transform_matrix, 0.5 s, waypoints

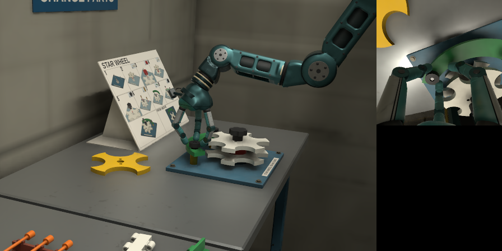R 456 296 78, -1 -1 -100, -38 -93 1, 41, tips 0 -26 151, 26 15 152, -27 15 152. Base. Camera -543 1213 485, 72 -64 -26, -65 -75 5
matrix: 0.927 -0.375 -0.008 0.456 -0.375 -0.927 -0.005 0.296 -0.006 0.008 -1.000 0.078; gripper: 0.041; thumb: 0.000 -0.026 0.151; index: 0.026 0.015 0.152; middle: -0.027 0.015 0.152
base: 0.000 0.000 0.000

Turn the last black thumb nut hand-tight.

matrix: 0.959 -0.282 -0.005 0.438 -0.282 -0.959 -0.005 0.310 -0.004 0.006 -1.000 0.079; gripper: 0.007; thumb: 0.000 -0.012 0.145; index: 0.005 0.003 0.142; middle: -0.007 0.005 0.143
base: 0.000 0.000 0.001
